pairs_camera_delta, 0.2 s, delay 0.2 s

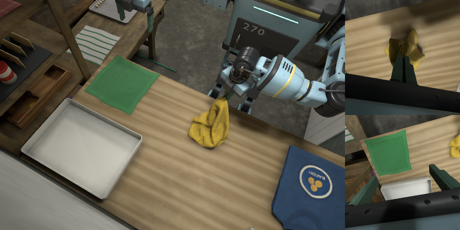R -134 -343 835, -4 46 89, 88 43 -18, 110. L 226 -78 932, -9 49 87, 62 71 -34, 3. Base. Camera 991, 4 -46 -89

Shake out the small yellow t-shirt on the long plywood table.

R: position x=+9 y=+4 z=+4 rotation rx=-5.4 ry=-1.5 rz=-4.5 grip=-7 | L: position x=-7 y=-9 z=-39 rotation rx=+2.1 ry=-1.7 rz=-1.3 grip=-3
